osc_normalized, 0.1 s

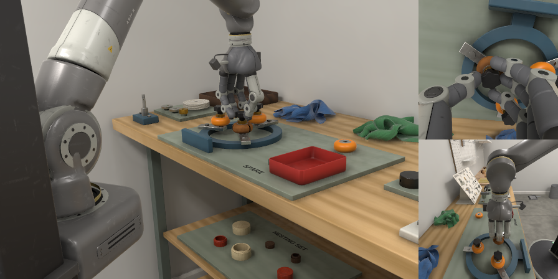R 679 -71 104, 0 0 -100, 47 88 1, 27, tips 0 -22 175, 30 12 175, 0 28 179, -30 12 175. Base. Camera -459 -531 390, 86 43 -28, 43 -90 -6

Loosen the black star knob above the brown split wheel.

[0.003, 0.000, 0.000, -0.004, 0.003, 0.315, 0.85, 0.000, 0.006, -0.006, 0.000, 0.000, 0.000, 0.000, 0.000, 0.000, 0.000, 0.000, 0.000, 0.000, 0.000, 0.000]
